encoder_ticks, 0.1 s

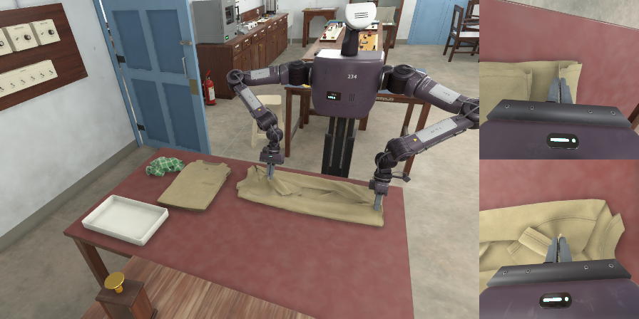R joints 79 73 -114 127 -43 -38 -52, 394 -257 88, 39 1 -92, 1 -100 -1, 4. L joints 67 63 -103 119 -49 -41 46, 399 227 50, 33 1 -94, 94 3 33, 2. Torso joints 801. Base. Camera 1441 125 932, -74 -38 -55, -41 91 -7
2952,2883,746,3493,1557,1614,1461,4,2805,2762,870,3407,1492,1584,2566,2,801,0,0,2048

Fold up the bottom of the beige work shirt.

2909,2907,716,3508,1649,1574,1393,0,2782,2783,850,3423,1568,1548,2518,0,801,0,0,2048
